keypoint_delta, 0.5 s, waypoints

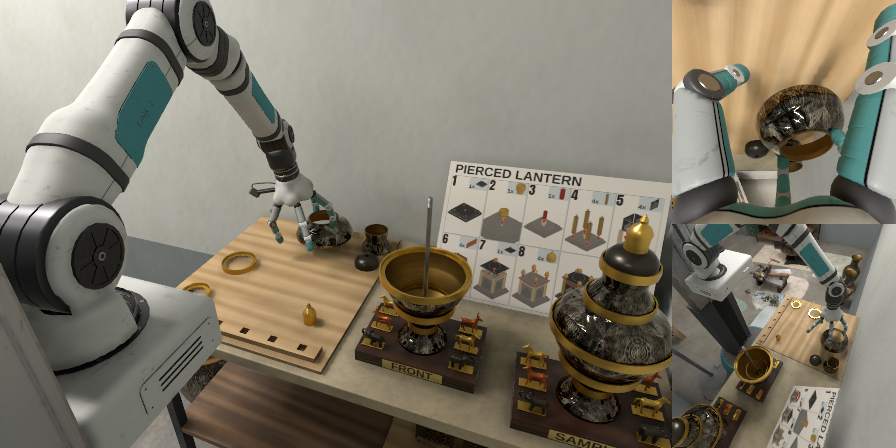R -109 556 1014, 18 98 10, 85 -20 48, 129, tips 0 -71 147, 113 -37 129, 44 58 146, -45 59 147, -113 -36 129. Base. Camera 641, -2 48 88, 100 5 0

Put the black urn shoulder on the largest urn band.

R506469484514497508490501491t500500500i500500500m483496501r518495500l500500500 B500500500
